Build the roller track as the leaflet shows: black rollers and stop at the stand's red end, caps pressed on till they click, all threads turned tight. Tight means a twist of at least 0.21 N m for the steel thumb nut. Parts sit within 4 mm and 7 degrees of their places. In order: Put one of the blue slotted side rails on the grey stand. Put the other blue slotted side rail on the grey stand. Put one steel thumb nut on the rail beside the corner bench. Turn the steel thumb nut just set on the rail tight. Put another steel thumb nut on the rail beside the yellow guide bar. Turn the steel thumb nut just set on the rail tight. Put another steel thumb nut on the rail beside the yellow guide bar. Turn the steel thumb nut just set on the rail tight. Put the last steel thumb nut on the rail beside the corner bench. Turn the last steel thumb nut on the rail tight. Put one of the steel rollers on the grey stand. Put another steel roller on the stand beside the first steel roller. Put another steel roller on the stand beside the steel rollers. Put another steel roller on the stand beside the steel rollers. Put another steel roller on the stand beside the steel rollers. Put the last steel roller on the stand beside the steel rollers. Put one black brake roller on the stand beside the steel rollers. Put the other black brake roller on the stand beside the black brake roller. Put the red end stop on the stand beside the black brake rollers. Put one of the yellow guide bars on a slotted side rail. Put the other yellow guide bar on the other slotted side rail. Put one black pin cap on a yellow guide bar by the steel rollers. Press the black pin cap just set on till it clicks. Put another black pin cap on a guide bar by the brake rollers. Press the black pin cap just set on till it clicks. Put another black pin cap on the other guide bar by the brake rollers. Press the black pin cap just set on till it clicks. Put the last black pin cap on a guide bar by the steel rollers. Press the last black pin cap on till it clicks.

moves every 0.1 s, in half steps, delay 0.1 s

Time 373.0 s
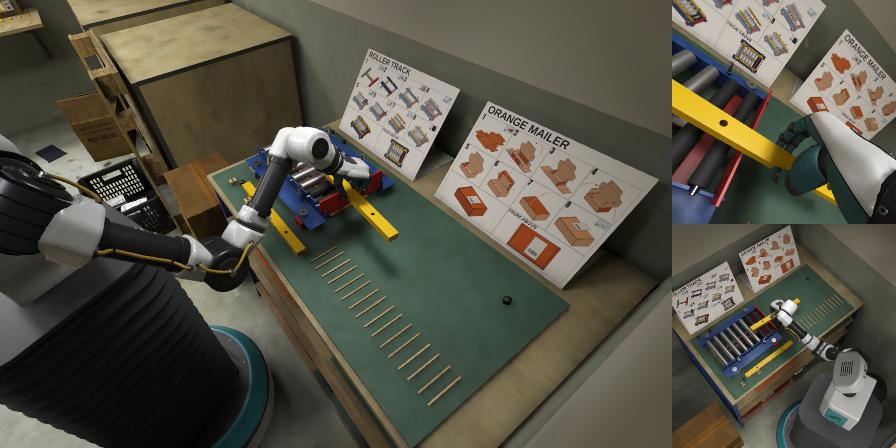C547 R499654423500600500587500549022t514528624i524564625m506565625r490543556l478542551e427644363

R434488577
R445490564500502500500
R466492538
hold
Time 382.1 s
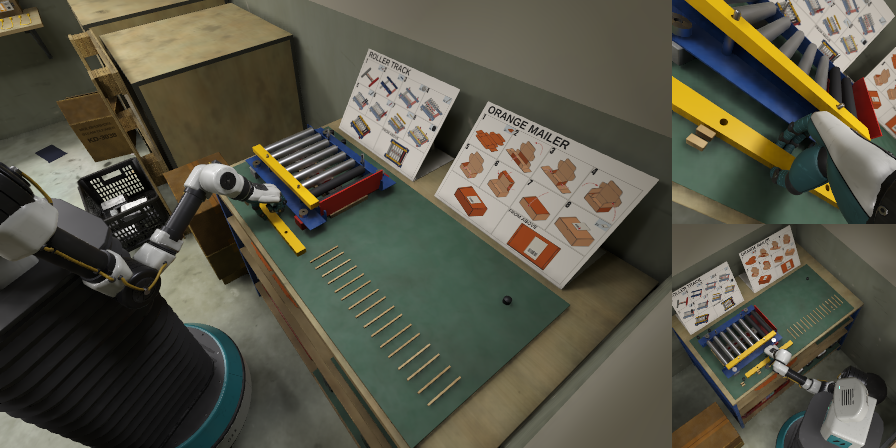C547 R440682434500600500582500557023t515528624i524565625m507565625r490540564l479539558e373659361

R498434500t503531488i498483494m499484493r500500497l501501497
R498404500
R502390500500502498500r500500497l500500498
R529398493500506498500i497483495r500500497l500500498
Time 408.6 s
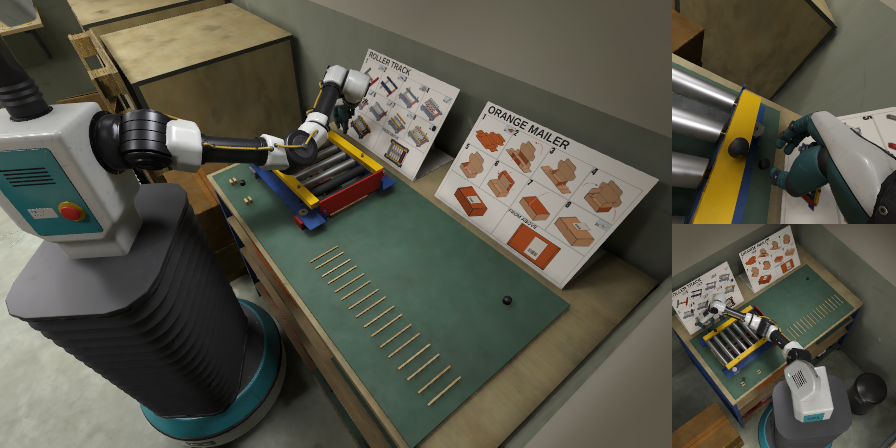C547 R496672525499600500467500594027t515526624i524568626m506567625r490540566l478539560e464631437

R498554495
R497532497t500504501i500494500m500495500
R499514497
R499504497t500504500i500494500m500495500
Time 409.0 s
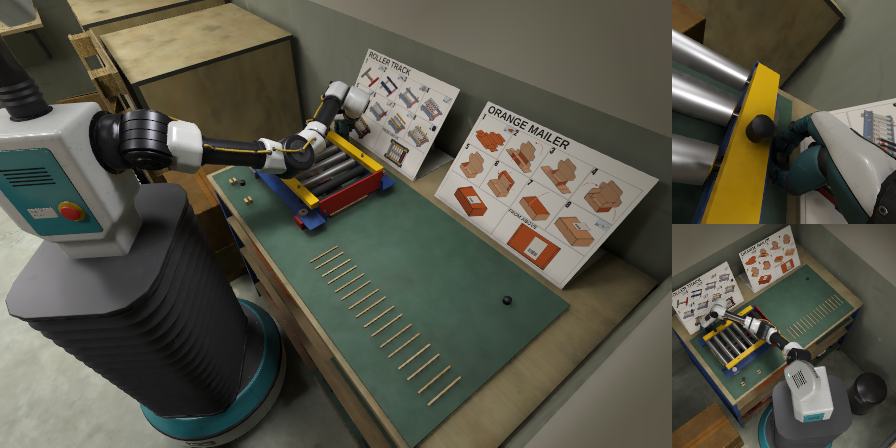C547 R496683525500600499467500594023t515527624i524565626m506565625r490540566l478539560e461635437

Rt500505500i500494500m500495500
Rt499506500i500494500m500495500
R496498499i500494500m500495500
Rt499501500i500493500m500495500
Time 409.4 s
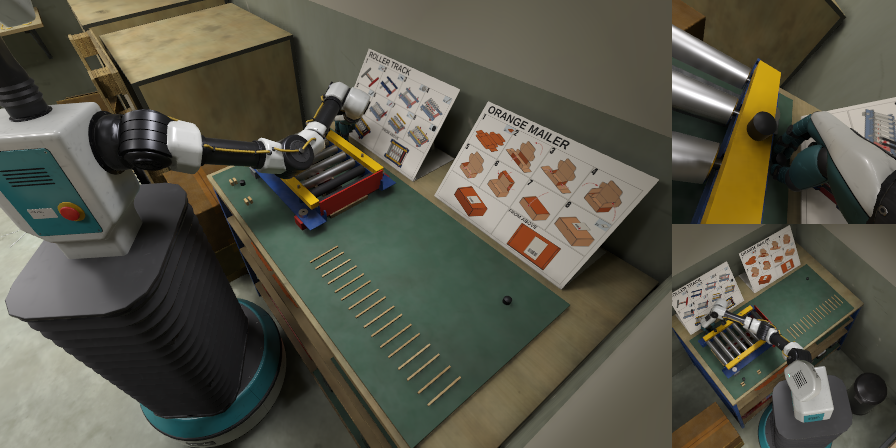C547 R496683525500600500467500594013t516531625i524558626m506559626r490540566l478539560e461635438

Rt500507498i499497499m500498499
Rt501514495i498495497m500496497r500501498l501500498
R497496497t502521493i498494497m500494496r500500497
R497474497i498492496m500493496l501501497
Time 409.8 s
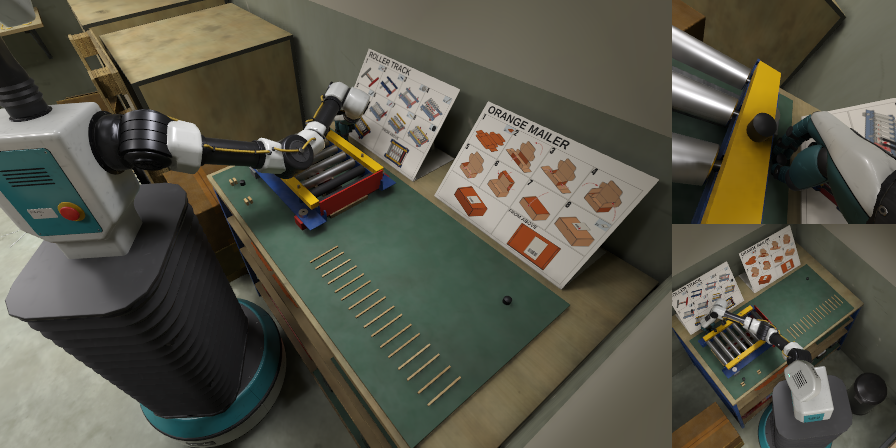C547 R496683525500600499467500594010t515533625i524557626m506558625r490540565l479539559e461635438

R497444497500500500500t502515495i498493497r500500497
R499416497t501511497i498494498m500493497r500500497l501500497
R498402499500504500500i499494498l500500498
R496400516500514500500r500500497l500500498
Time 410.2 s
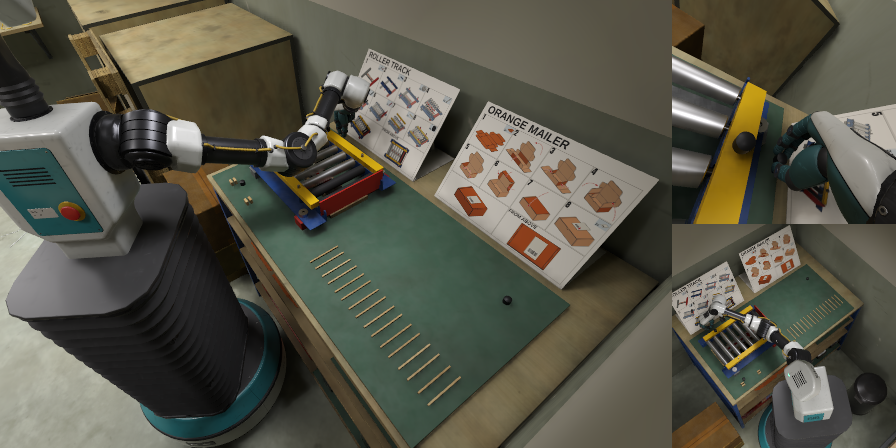C547 R496671526500600499467500594010t516533624i523557626m506559625r490540561l479540556e463632437

R496412535500526500500l500500498
R494434547500534500500
R495456545500534500500t501513496r500501498l500501498
R496476528500520500500r500501498l500501498
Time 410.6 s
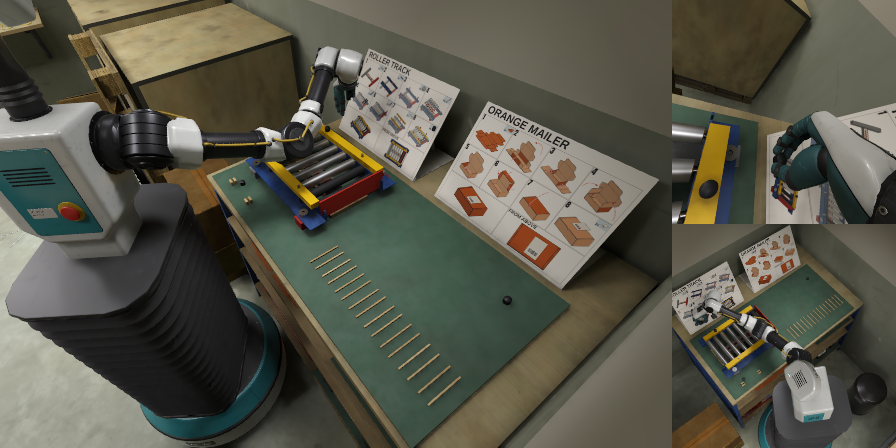C547 R495655533499600499487501599010t516533625i524557625m507559625r490540559l479540553e461628443

hold
Rt501512496r500501499l500501499
R498496495501500498500l500501499
Rr500501499
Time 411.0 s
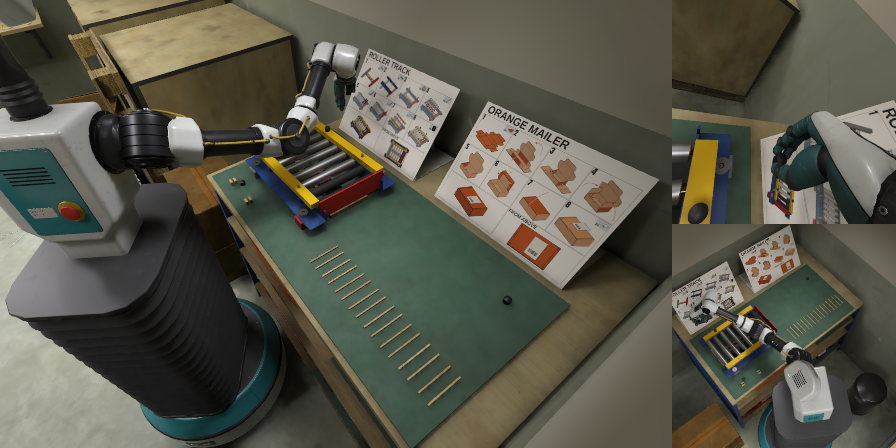C547 R495653536499600499492501600010t516533624i524557625m507559625r490541557l478541552e458628448

hold
B499500499
Rr499501499 B494504490
B484512473
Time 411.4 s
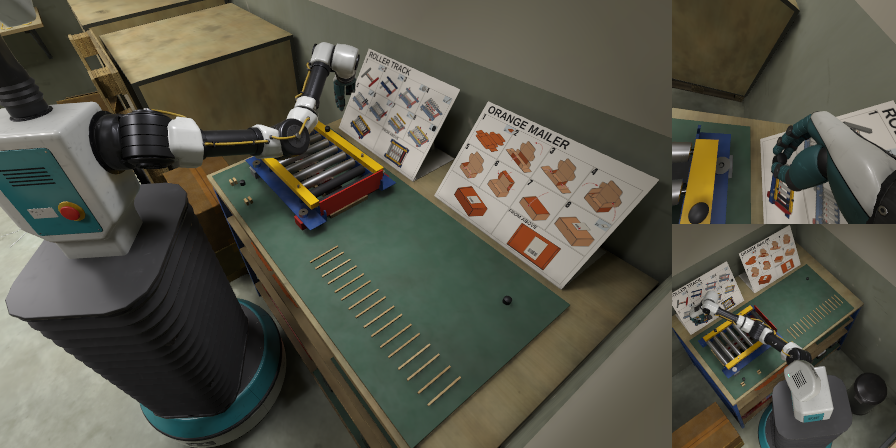C547 R496654535500600499493501600010t516533624i524557625m507559625r490542556l478542551e458628447

R497490490 B473519456
B466524445
B464526440
B466524444
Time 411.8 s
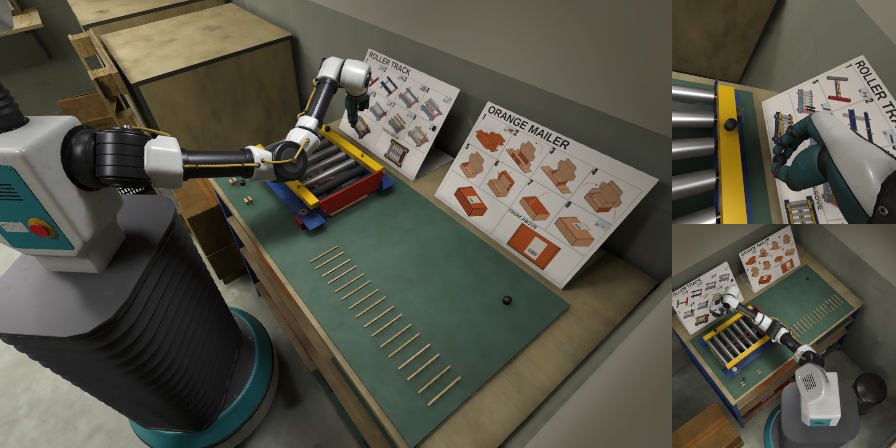C547 R506653501500600499507501600010t516533624i524557625m507559625r489543556l478542551e458628423

B473519455
B483512471
hold
hold
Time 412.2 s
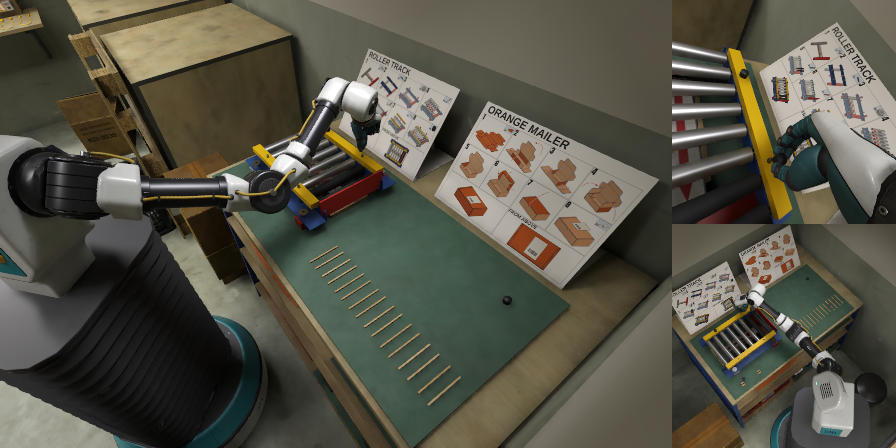C547 R510652471500600500518500598010t516533624i524557625m507559625r489543556l478542551e452628398

hold
hold
hold
hold
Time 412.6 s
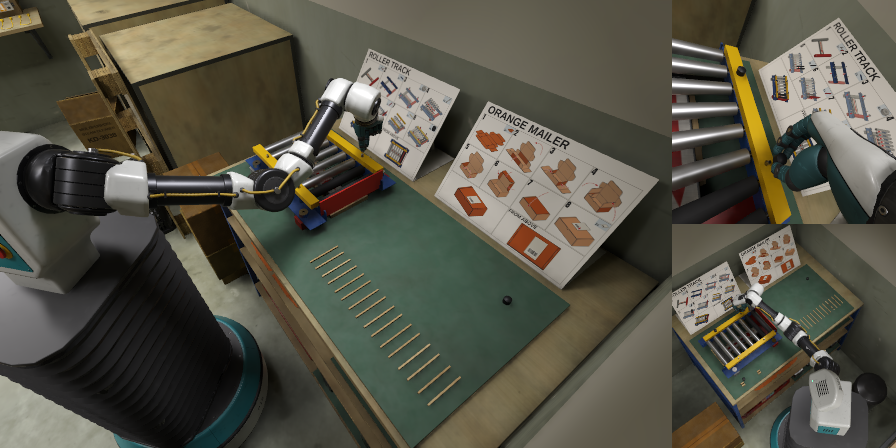C547 R511654474499600499518501598010t516533624i524557625m507559625r489543556l478542551e452628398

hold
hold
hold
hold
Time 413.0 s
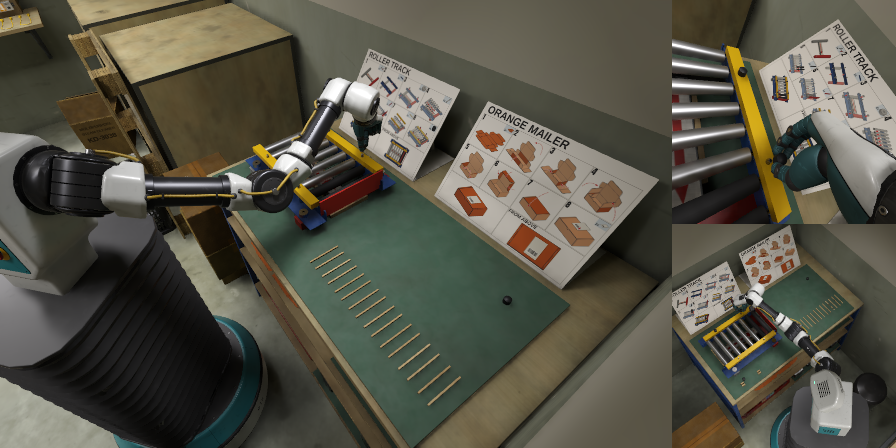C547 R511653473500600499518501598010t516533624i524557625m507559625r489543556l478542551e452628398

R494510499
R492524501
R494518501
R496504500
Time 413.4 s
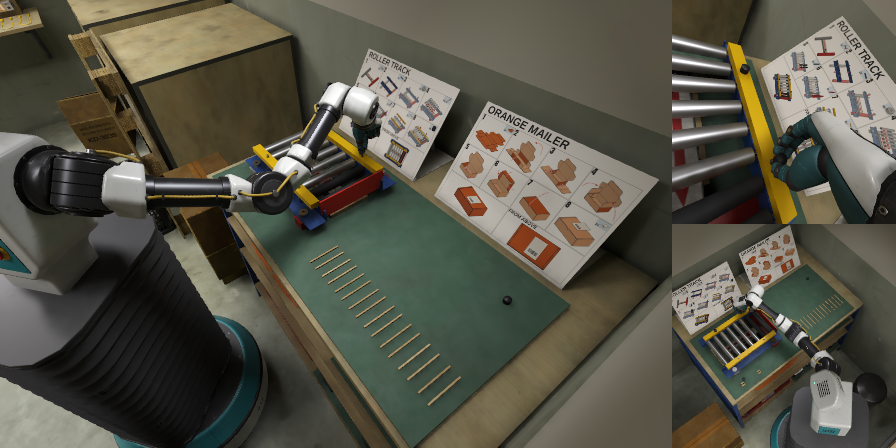C547 R510657474500600499518501598010t516533624i524557625m507559625r489543556l478542551e452629397

hold
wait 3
R498498498
R498500498
R498502498
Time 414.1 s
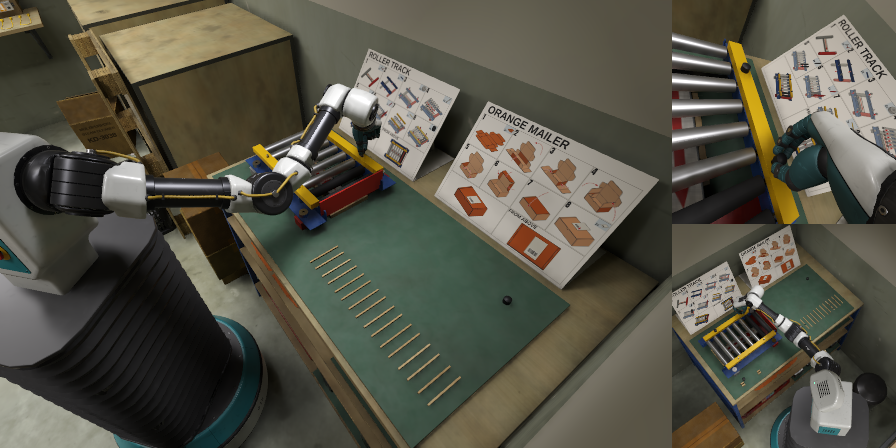C547 R510658474500600499518501598010t516533624i524557625m507559625r489543556l478542551e452630397

R496504498
R496504498
R496504498
R496504498
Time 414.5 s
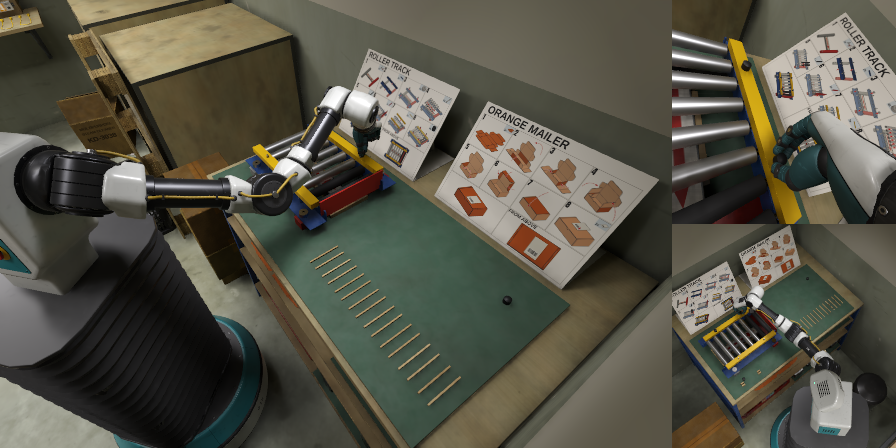C547 R510659474500600499518501598010t516533624i524557625m507559625r489543556l478542551e452630397

R496502498
hold
hold
hold
hold
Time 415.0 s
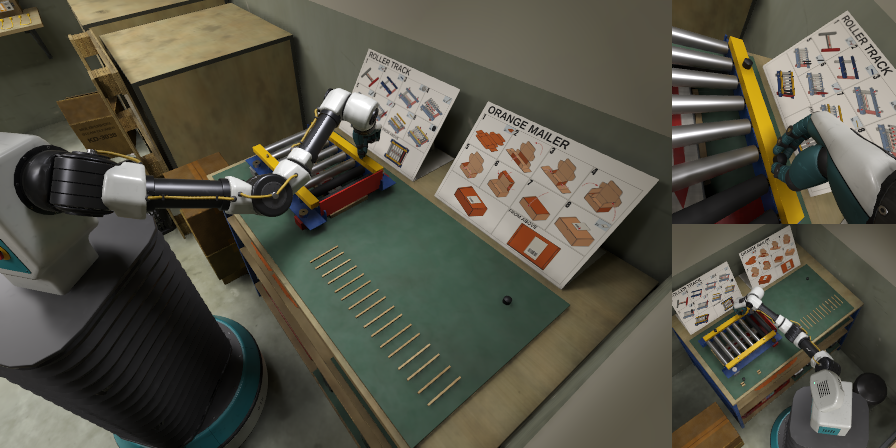C547 R510660474500600499518501598010t516533624i524557625m507559625r489543556l478542551e451631397

hold
Rt502512497m499493497r500501500
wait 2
Rt500506498i499497499m500497498
Rt499500500i500499500m501500500r500499500
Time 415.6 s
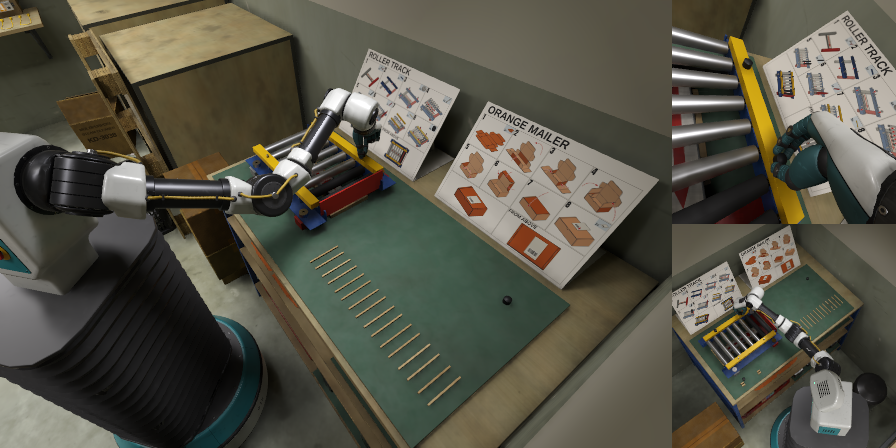C547 R510660474500600499518501598009t517533625i524557625m506558625r490543556l478542551e451631397

Rt499498500i500502500m501503500
Rt499496500i500504500m500505501
Ri500504500m500504500
hold
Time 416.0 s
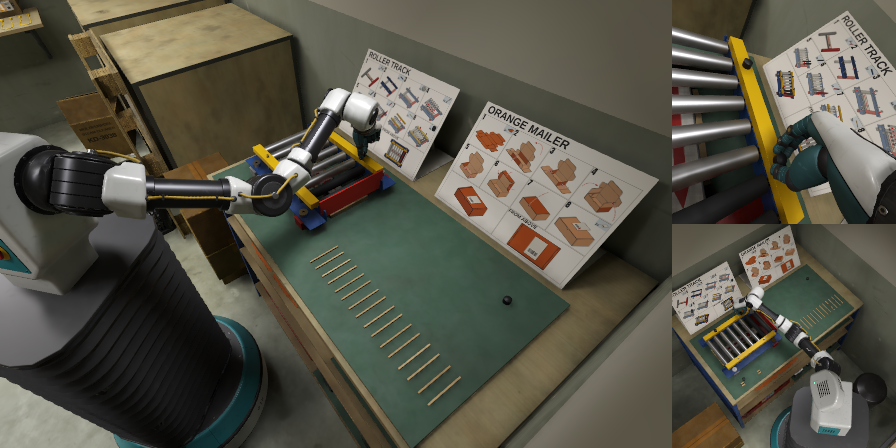C547 R510660474500600499518501598014t516531625i524559626m506561625r490542556l478542551e451631397

Rt500500499i500504500m500501500r500499504l501498504
Rm500501500l500499503
R498492496r500498507l501498506
R498488496502500500500r500499505l500500503
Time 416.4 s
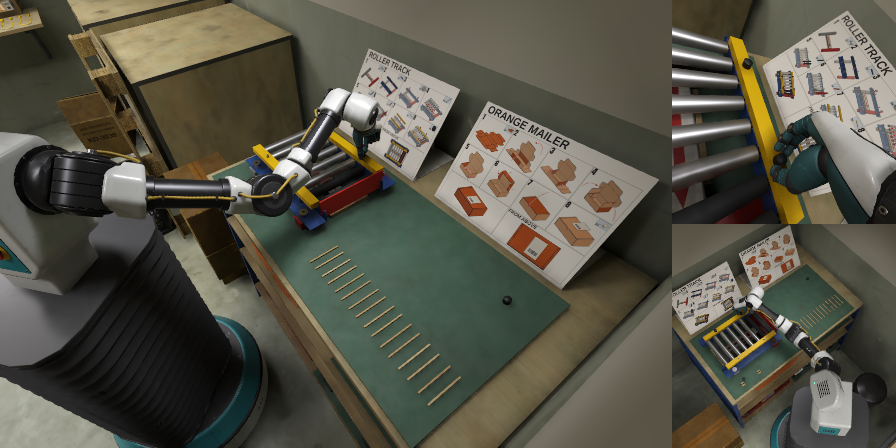C547 R510660474500600499518501598019t516529624i524563626m506564625r490541559l478540554e451631397

R496484496t499500501i499500500r500499504l500500503
R496484496r500500502l500500502
R498484496r500500502
R498484498r500500502
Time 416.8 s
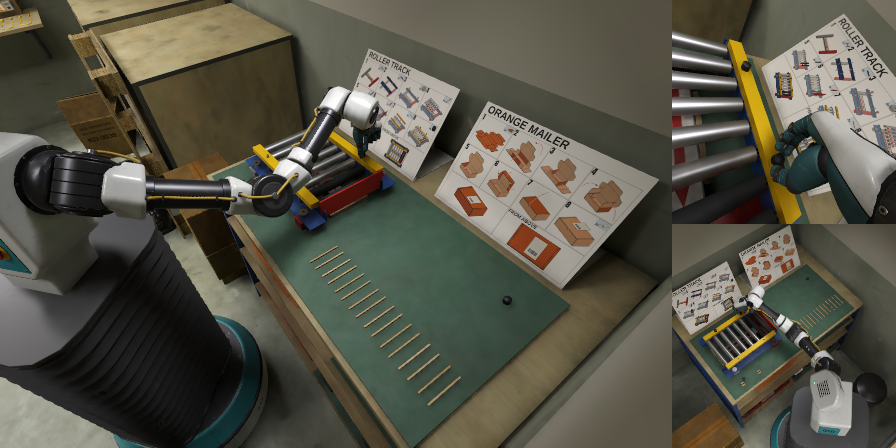C547 R510658474500600500518500598020t515529624i524564626m506564625r490540564l478540557e452630396

R496484498l501500501
R496486498
hold
hold
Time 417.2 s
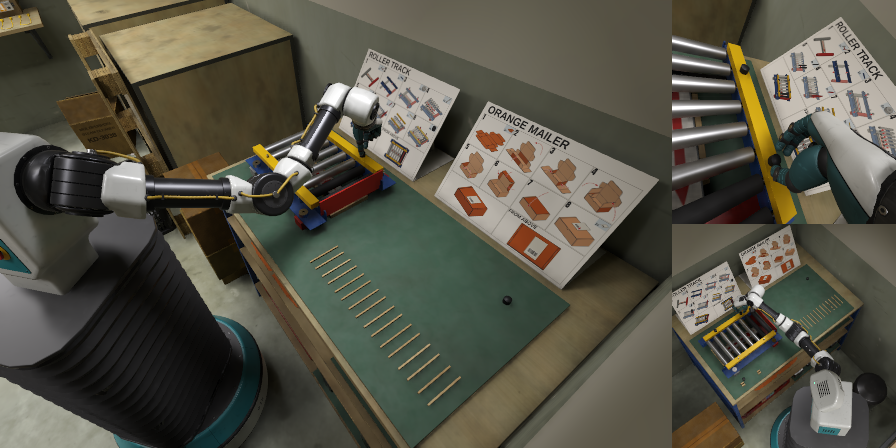C547 R510656473500600500518500598020t515529625i523564626m506564625r490540566l479540559e452629396

Rt500506500i500495500m500495500
hold
Rt500506500i500494500m500495500
Rt500506500i500494500m500495500
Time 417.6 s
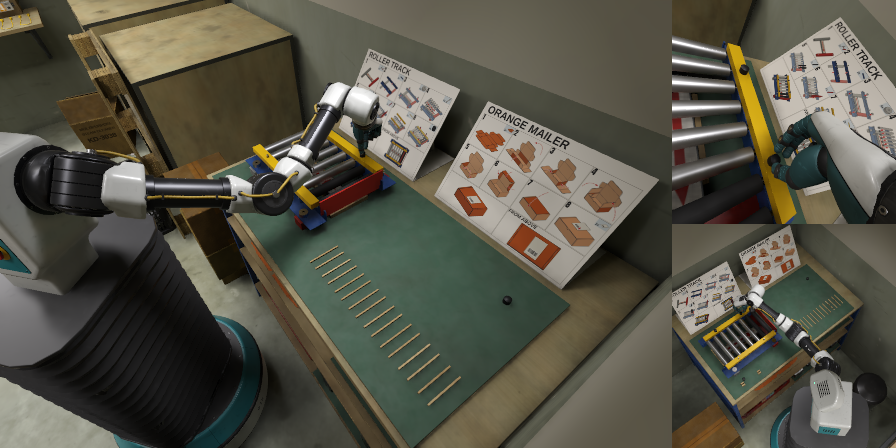C547 R510656473500600500518500598011t515534625i523560626m506560625r490540566l479540559e452629396

Rt500506500i500494500m500495500
Rt500506500i500494500m500495500
Rt500505500i500495500m500494500
R496500498t500505498i500497499m500498499
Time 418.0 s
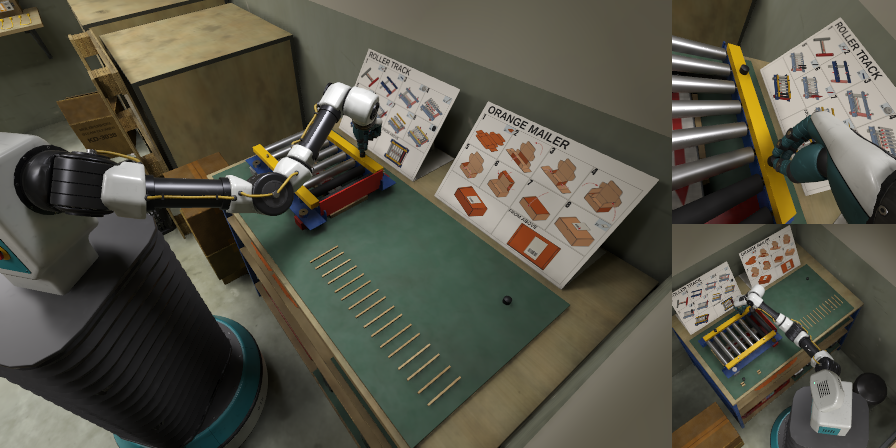C547 R510656473499600500518500598000t515541625i524553626m506555626r490540566l479540559e452629396

R496504498t501517493i498492496m499493496r500500498l500500499
R498508500t503528487i496486494m499488493r500500497l500500497
R498508500t503524489i497488495m499489495r500500497l501500497
R498512498t502516494i498491497m499494498r500500497
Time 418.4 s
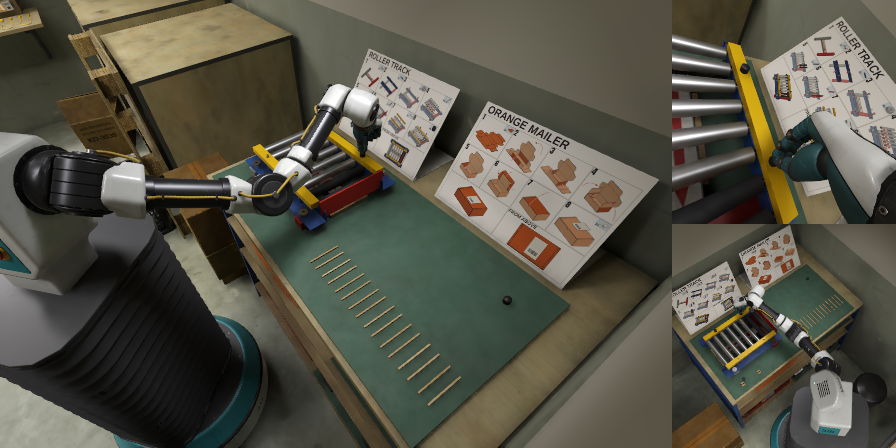C547 R510657474500600501518500598000t515545623i523551626m507551624r490540564l479540557e452630396

R498516496t501510497i500494498m499497499r500500497l501501498
R498518498t501506499i499497499m500499500l500501498
R498522498t501506498r500501499l500500499
R498524498l500499501
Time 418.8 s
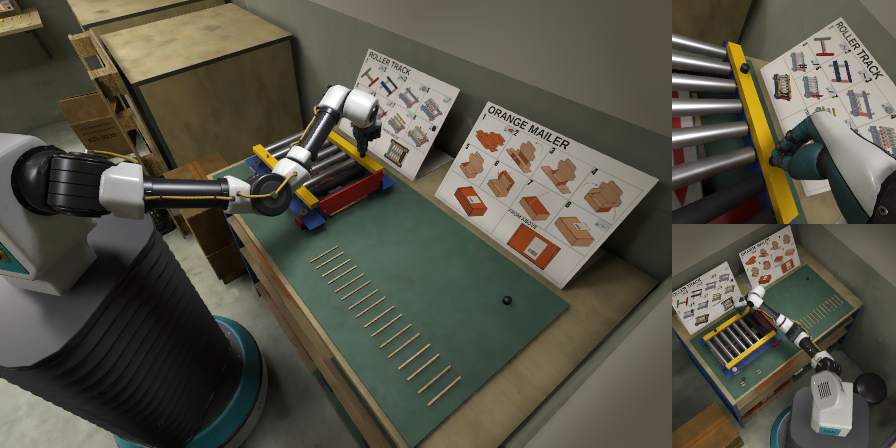C547 R510657474500600501518499598000t515544625i524551626m506550624r490540561l479541554e452630396

R498524498r500501501
R498526500i499495498l500500502
R498530500r500500501
R498532500
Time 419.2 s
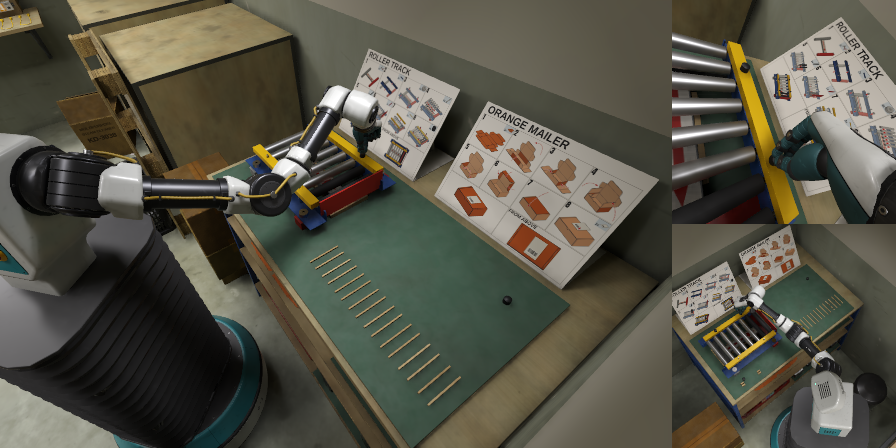C547 R510657473501600501518499598000t515544624i524552626m506550623r490541562l479540556e452630396

R498534500r500500501
R498538500
R498540500
R498544500
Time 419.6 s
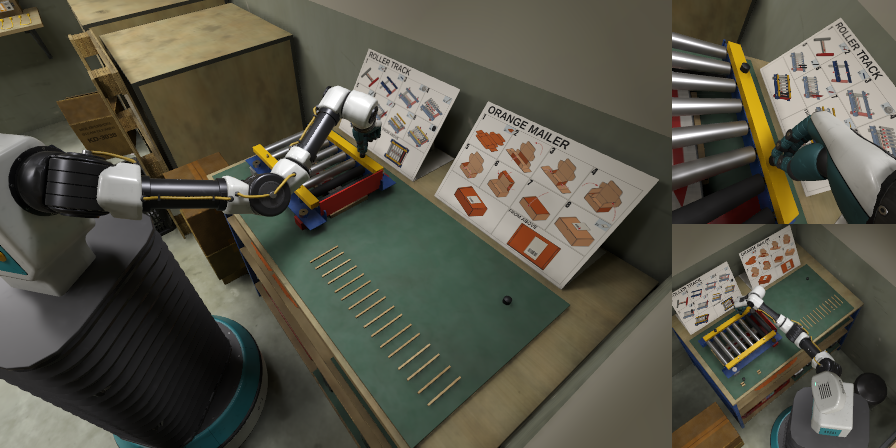C547 R510657473501600502518498598000t515544624i524552626m506550623r490541563l478540557e452630397

R502502504500500500500
hold
hold
hold
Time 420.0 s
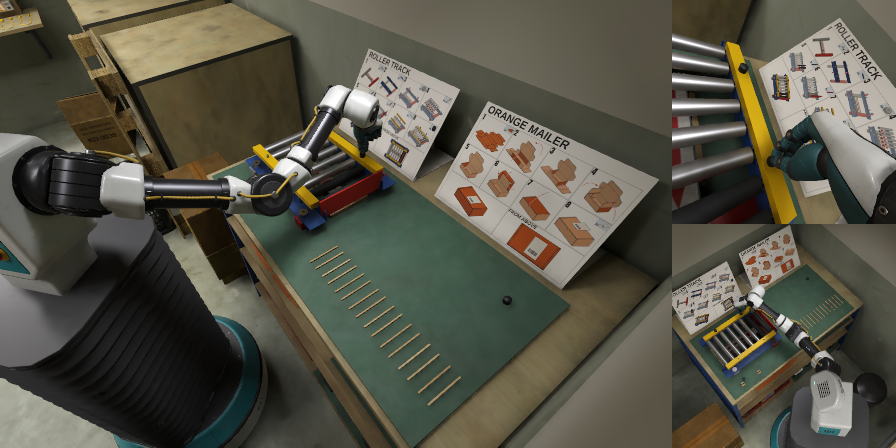C547 R511657474501600502518498598000t517543624i524551626m506551624r490541563l478540557e452630396

hold
hold
R498480500
R502460496500502500500t500504498i499499499m500501499
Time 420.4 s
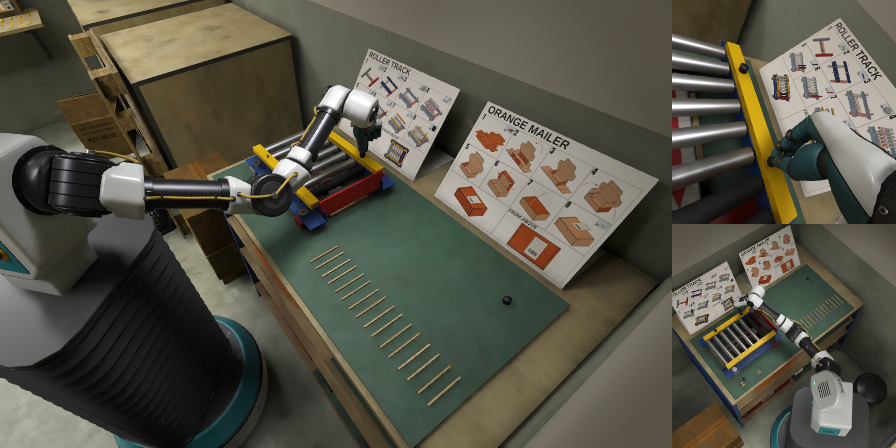C547 R511657474501600502518498598000t516544624i524551626m506551625r490541563l478540557e452630396

R522458472500512500500t500493500i500507500m500508500r500500502l500500501
R541474445500522500500t500484500i500513500m500515501l500499503
R554490430498526500500t499482501i501513501m500515502
R560500427498528500500i500511500m500510501r500500502
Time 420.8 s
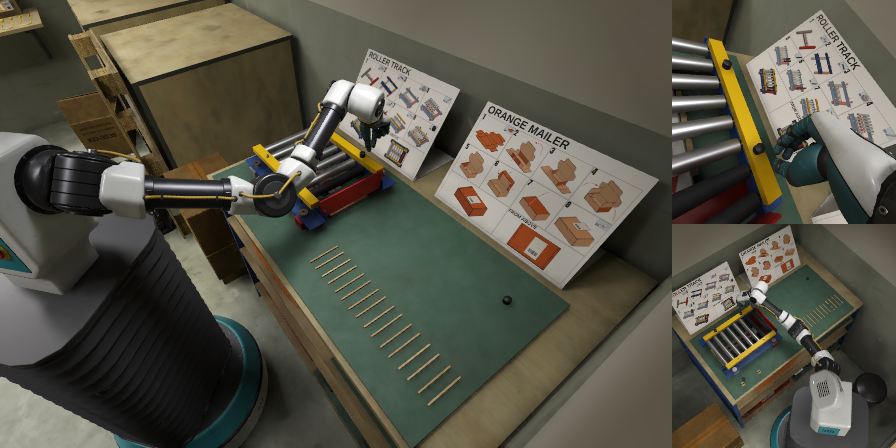C547 R517651467501600501529499596010t516535624i524560625m506561625r490541565l478539559e455627392

R558506431500530502500
R558506431500530502500t500498500
R549504438498526500500
R540502449498520500500
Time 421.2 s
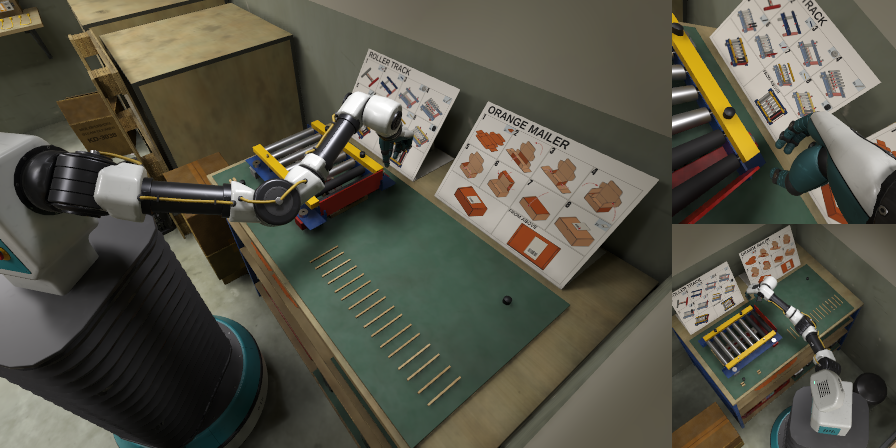C547 R531653452500600500548500588027t515526625i524568625m506568626r490541566l478539560e459624383

R521500470500512500500
R505498488500504498500
hold
hold
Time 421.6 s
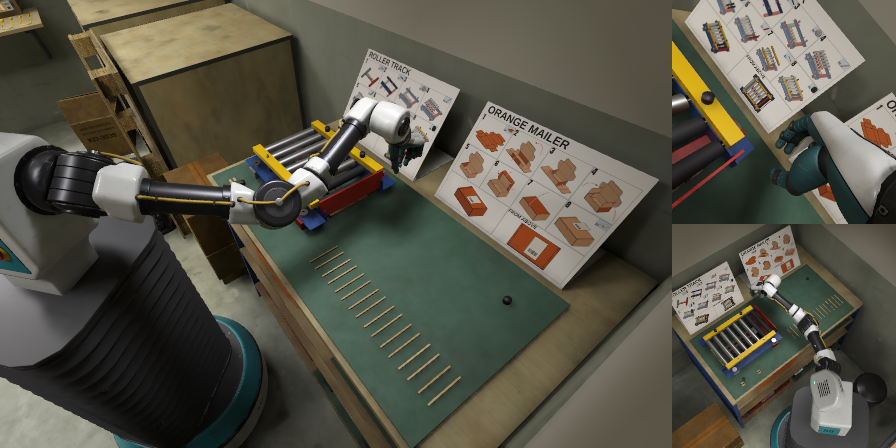C547 R535653447500600500555500584027t515526624i524568625m506568626r490541566l478539560e460622379

hold
hold
R494496497
R494498497
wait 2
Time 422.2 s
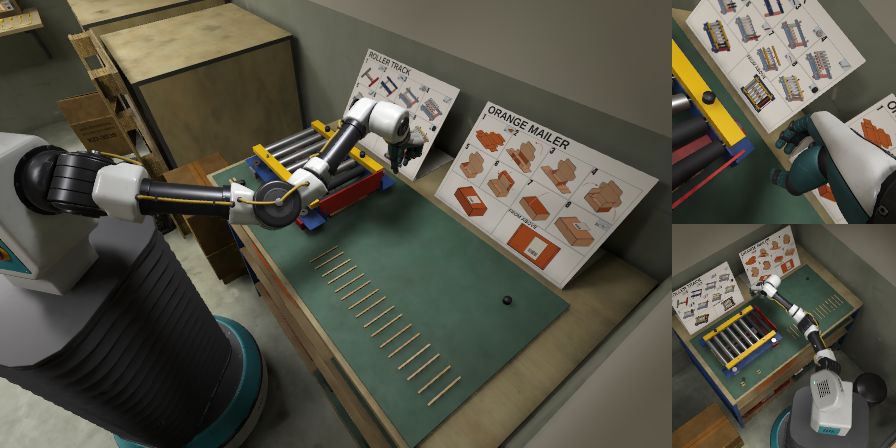C547 R535654447500600500555500584027t515526624i524568625m506568626r490541566l478539560e460622379

hold
B500497496
B501488484
B501476468
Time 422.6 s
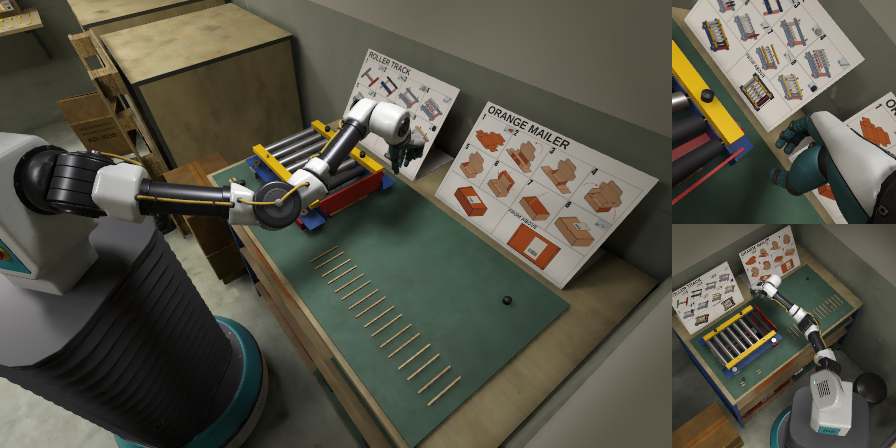C547 R536653445500600499555500583027t515526624i524568625m506568626r490541566l478539560e460622378

B501467456
B501463452
B501465454
B501474465
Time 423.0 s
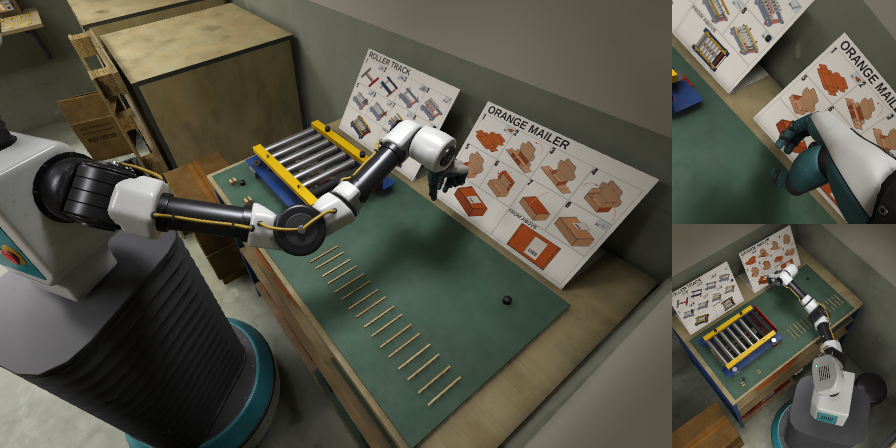C547 R560655414500600500566500575027t515526624i524568625m506568626r490541566l478539560e473622361

B501487481
B501493488
B503487480
B507475463
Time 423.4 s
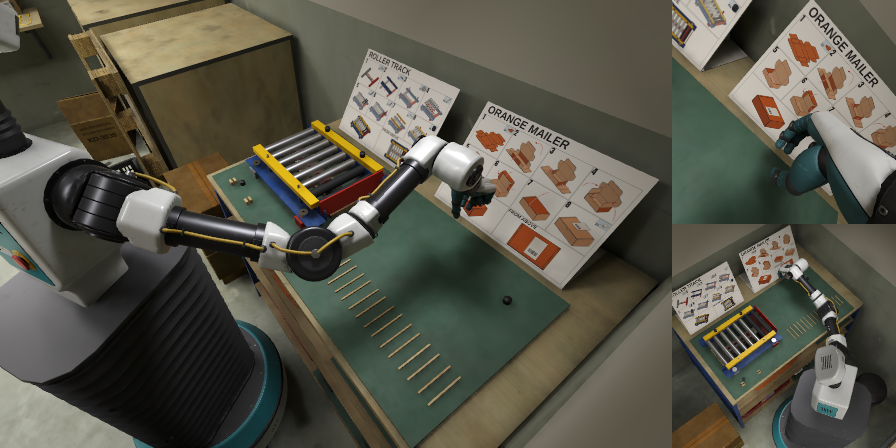C547 R567653400500600499570500571027t515526624i524568625m506568626r490541566l478539560e480622348

B509465449
B509463447
B508467455
B505478470
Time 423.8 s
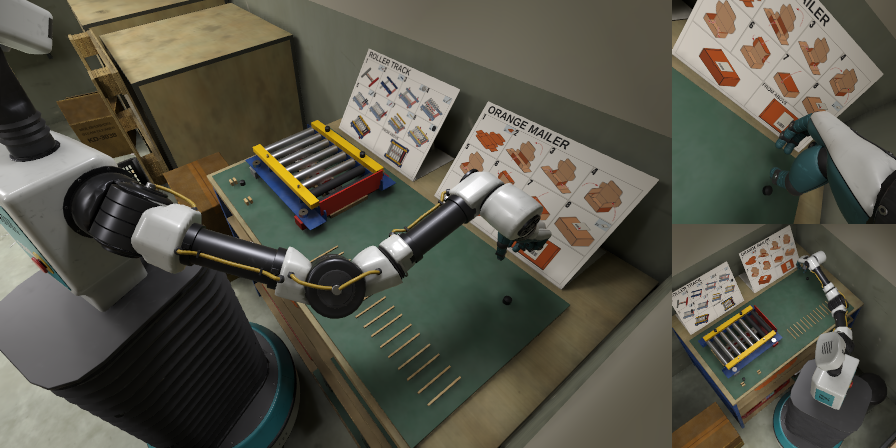C547 R586655364499600500580501560027t515526624i524568625m506568626r490541566l478539560e490622331

hold
hold
hold
hold
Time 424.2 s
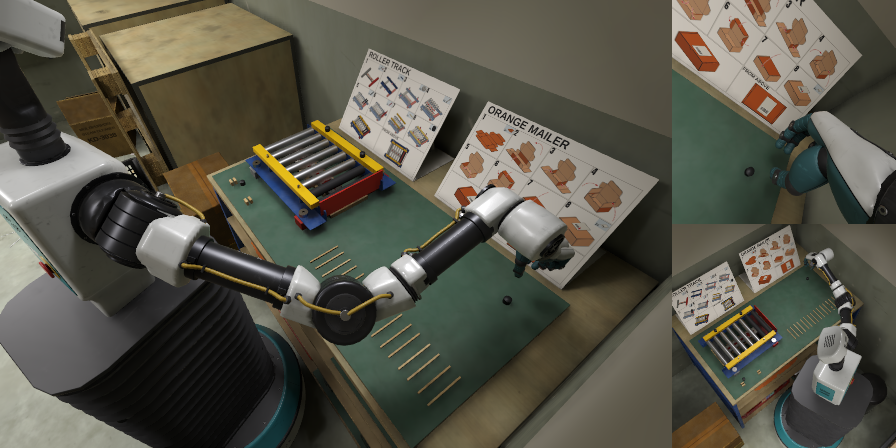C547 R588653357500600499582500557027t515526624i524568625m506568626r490541566l478539560e493622320

hold
hold
hold
hold
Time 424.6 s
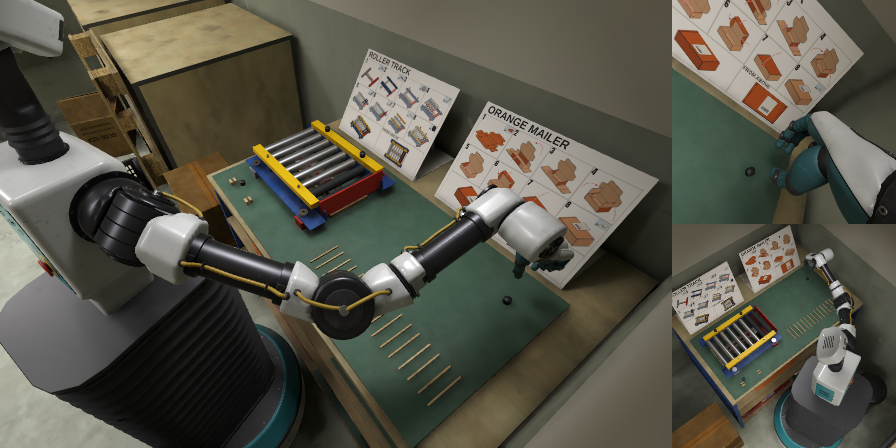C547 R589654356500600500582500557027t515526624i524568625m506568626r490541566l478539560e493622322

hold
hold
R495528497
R493560498
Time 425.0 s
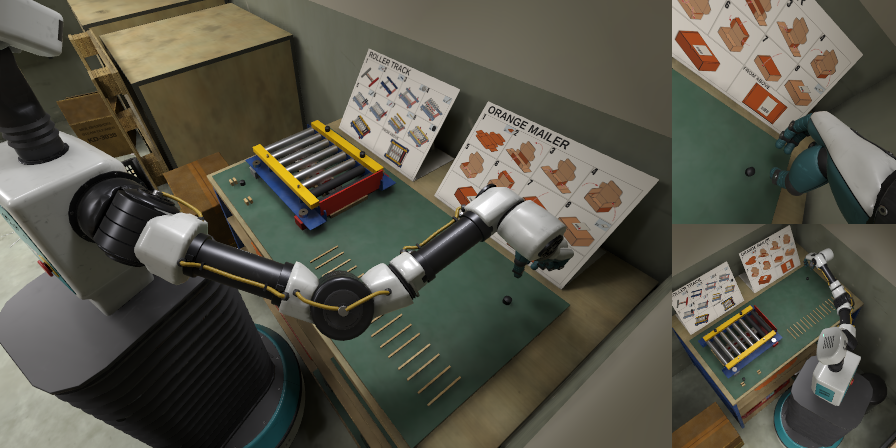C547 R589654356500600500582500557027t515526624i524568625m506568626r490541566l478539560e493622322

R492580496
R494582495
R493584498
R496574499
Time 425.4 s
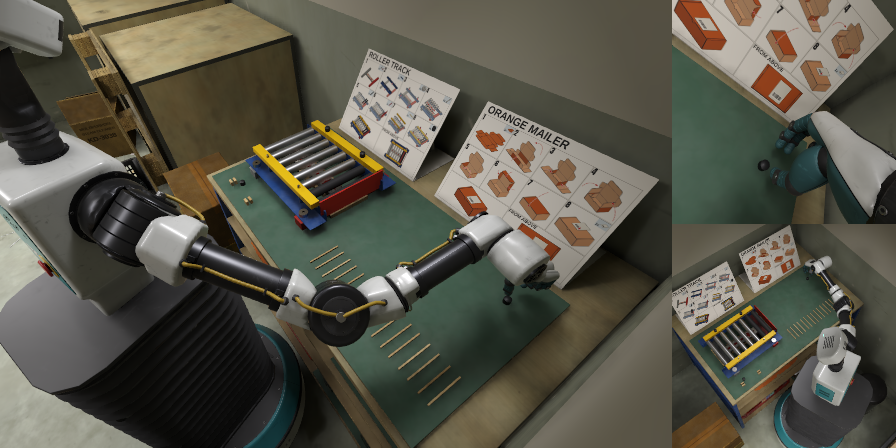C547 R588672356500600500582500557027t515526624i524568625m506568626r490541566l478539560e491627321

R496552499
R494530500t500506500i500495500m500494500
R496512499
R496504499500502500500t500506500i500495500m500494500
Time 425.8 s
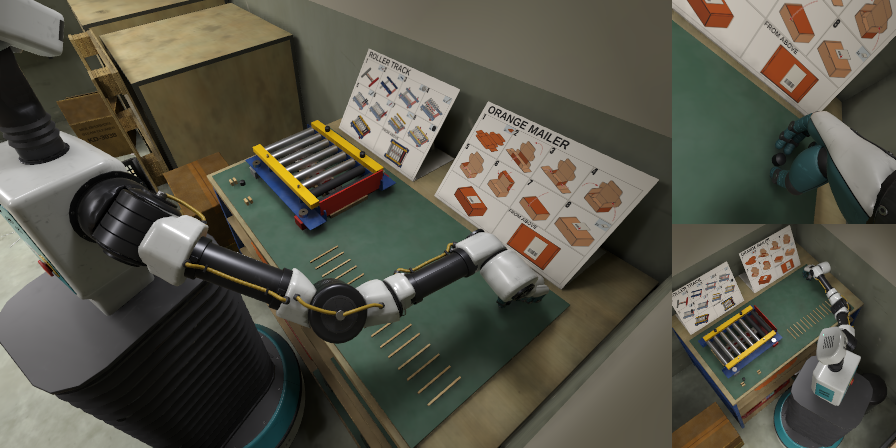C547 R588683356500600500582500557022t515528625i524566625m506565626r490541566l478539560e490632325

Rt500506500i500495500m500494500
Rt500506500i500495500m500494500
Rt500506500i500495500m500494500
Rt500503499i500494500m500499499
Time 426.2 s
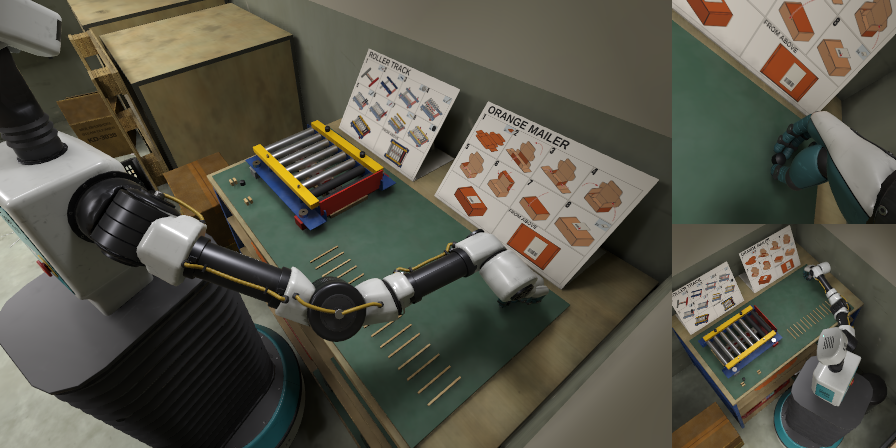C547 R588683356500600499583501556013t515531625i524560626m506559626r490541566l478539560e490632326

Ri499494500
Rt501511497i499497499m500495498r500500499l501500499
R496498499t502518495i498496497m500492497r500500497l501500497
R496472499t503524492i498494496m499490496
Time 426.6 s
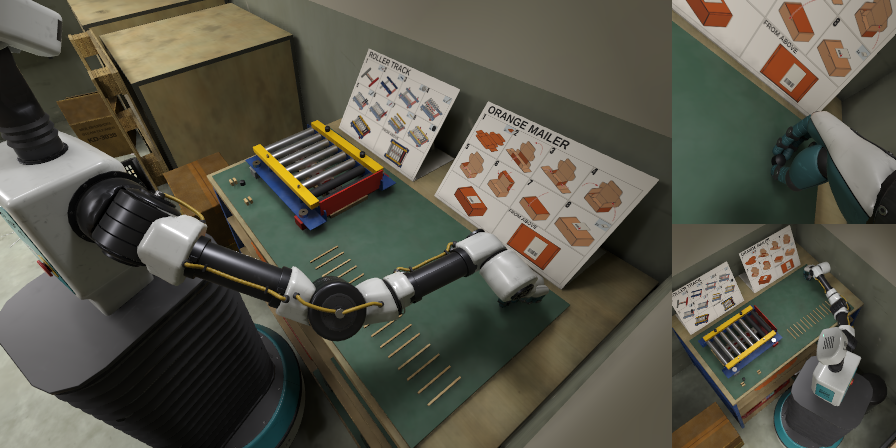C547 R588683356500600500583501556011t514531625i524557626m506557625r490541566l479539559e490632326

R496438501i498492497r500500497
R494406502499498498500t501520493i498491497r500500497l501500497
R486392502500492500500i498490497
R464408513500474500500i498489496r500500497
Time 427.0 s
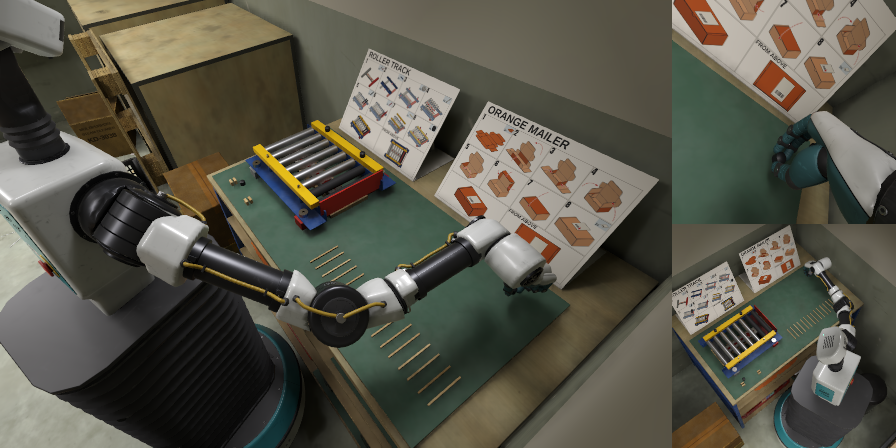C547 R588670356500600499582500557009t516534625i524559626m506557625r490541562l479539556e491629322

R443438526500458500500r500500497l500500498
R431466534500448500500
R427482535501444502500r499501497l500501498
R427488535501442502500
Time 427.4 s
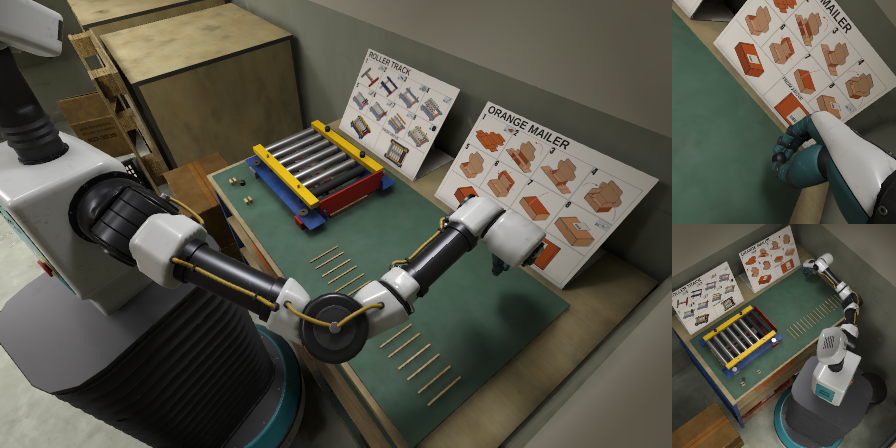C547 R576659362500600499560501580008t516534625i524558625m505557625r491540559l479539553e490620311

R429488535503444501500
R427488535503444501500t499518494m500490495r500501499l500501499
R427488533503442501500
R427488533500442500500
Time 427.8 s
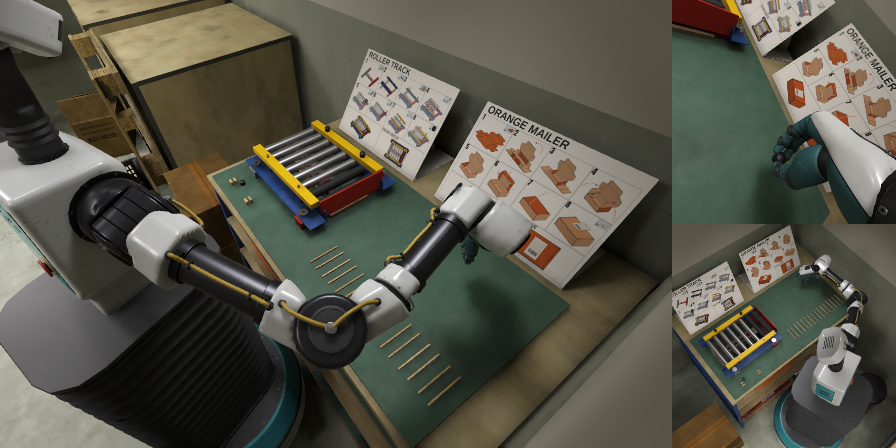C547 R562657370500600499522501598009t515534625i524558625m506557625r490542557l479541552e490614305

R431486534500444500500i498491497r500501499l500501499
R430488537503444501500
R429490535503444501500
R432488532500446500500
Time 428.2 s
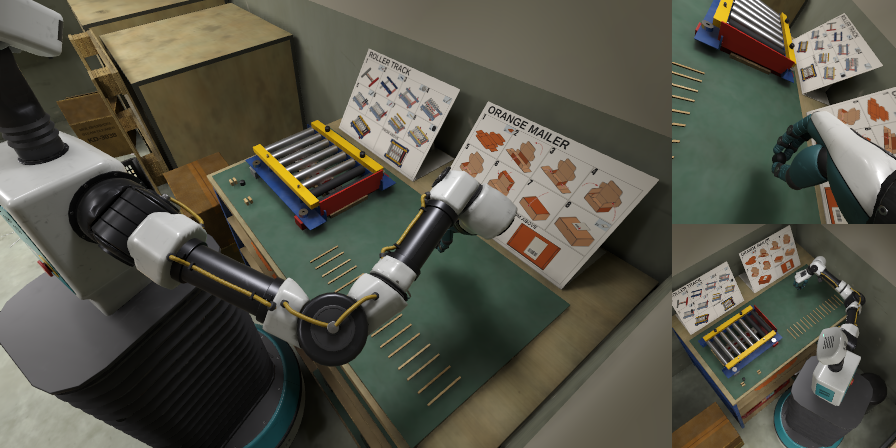C547 R547655377500600500480500598009t515534625i524558625m506557625r490542556l478542551e490616308

R440488529500452500500
R462492518500472500500
hold
hold
